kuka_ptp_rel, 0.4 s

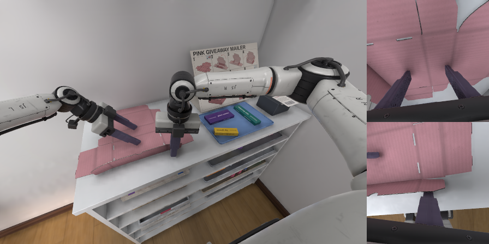R joints 93 38 -95 107 -86 79 -96, 434 -109 28, 0 14 -99, -28 -95 -14, 0. L joints 95 18 -114 59 -39 55 -68, 591 11 18, 0 -59 -81, 100 0 0, 84. Torso joints 268. Base. Head -22 42. Camera 145 -31 444, 69 -28 -67, -37 -93 0

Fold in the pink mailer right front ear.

R: PTP_REL {A1 -1.42, A2 0.25, A3 0.47, A4 -6.96, A5 0.21, A6 0.51, A7 -21.81}
L: GRIP(83.6)
